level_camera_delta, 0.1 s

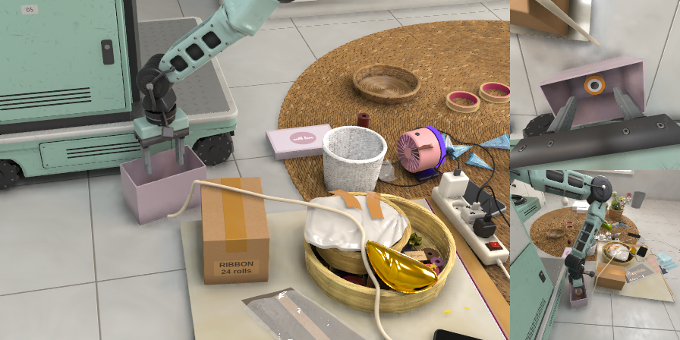R -189 956 1333, 0 100 0, -88 -1 -48, 67. Camera 1072, 1 59 81, 100 -2 0

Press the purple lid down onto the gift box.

R504446503500507500540
